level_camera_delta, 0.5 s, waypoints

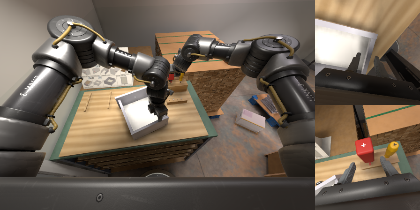R 103 427 606, -9 77 64, 99 0 14, 72. L 0 493 305, 0 100 0, 47 0 -88, 40. Base. Head 0 52. Camera 1513, 0 79 61, 100 0 0

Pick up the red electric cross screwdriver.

R499500500500500500500 L506501494500500500500 B500500500
